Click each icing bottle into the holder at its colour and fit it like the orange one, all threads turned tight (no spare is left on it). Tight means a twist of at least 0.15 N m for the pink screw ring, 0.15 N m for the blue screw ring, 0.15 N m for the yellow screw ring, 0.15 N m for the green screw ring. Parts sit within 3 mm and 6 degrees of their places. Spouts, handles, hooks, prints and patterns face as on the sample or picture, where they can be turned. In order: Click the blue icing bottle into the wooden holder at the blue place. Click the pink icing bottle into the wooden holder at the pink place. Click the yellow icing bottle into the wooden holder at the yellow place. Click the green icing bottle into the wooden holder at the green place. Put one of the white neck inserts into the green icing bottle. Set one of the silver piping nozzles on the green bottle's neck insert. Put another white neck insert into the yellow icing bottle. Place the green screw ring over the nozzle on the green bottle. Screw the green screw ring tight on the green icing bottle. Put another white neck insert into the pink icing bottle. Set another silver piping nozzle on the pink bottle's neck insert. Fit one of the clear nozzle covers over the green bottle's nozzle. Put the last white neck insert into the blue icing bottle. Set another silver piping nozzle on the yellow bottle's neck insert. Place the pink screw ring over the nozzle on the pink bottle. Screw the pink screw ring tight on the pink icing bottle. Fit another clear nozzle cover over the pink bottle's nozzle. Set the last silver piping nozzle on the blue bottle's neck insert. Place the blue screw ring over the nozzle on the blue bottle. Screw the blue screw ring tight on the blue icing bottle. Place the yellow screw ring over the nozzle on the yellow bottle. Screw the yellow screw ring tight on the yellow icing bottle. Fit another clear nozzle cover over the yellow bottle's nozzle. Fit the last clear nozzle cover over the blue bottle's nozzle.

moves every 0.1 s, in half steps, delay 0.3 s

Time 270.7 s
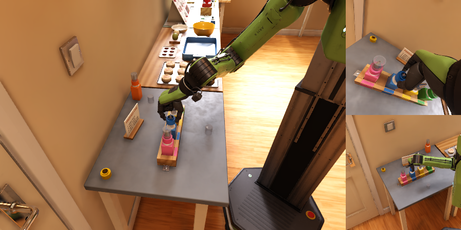C541 R491634400500600500403500526018t515523624i515566625m506545563r489543556e554604454

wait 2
Rt501517496i502484495m500500501
Rt500502499i500499499m500500502r500500502
Rt500495500i501505500r500499502
Rt496496500i505504500m500500503r500499503
Rt489499500i510500500
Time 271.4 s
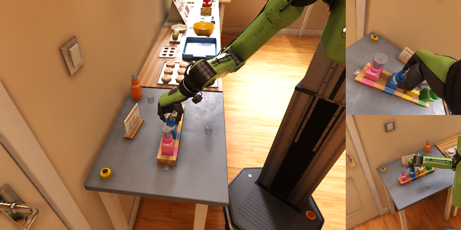C541 R491635399500600500403500525018t515522624i515566625m506545564r489543556e555605455

Rt484505500i514495500m500500502r500500502
R501500498t486507500i513493500m500500502
Rt495509500i506492499r500500501
Rt505513500i497488498
Rt512517498i491483495r500500501
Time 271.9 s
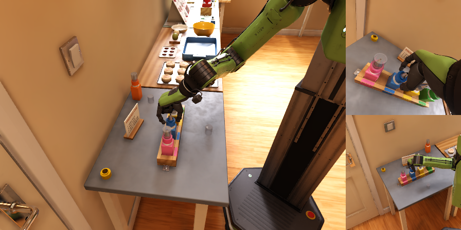C541 R491636400500600500403500525017t499523624i531565625m506545567r489542560e555605455

Rt515512499i491485495m500500501
hold
Rt515512498
Rt514514497i491486494
Rt515515496
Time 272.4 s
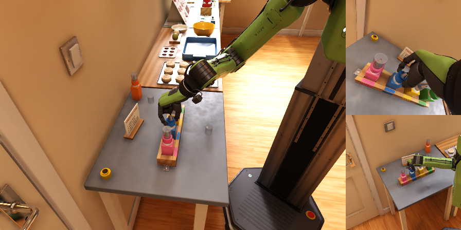C541 R491636400500600500403500525010t502527625i530560625m506545569r489542561e555605455

Ri491485493r500499501
Rt513518495
Rt512519495i496482494
Ri498482494m500500501
Rt503500499i497500500
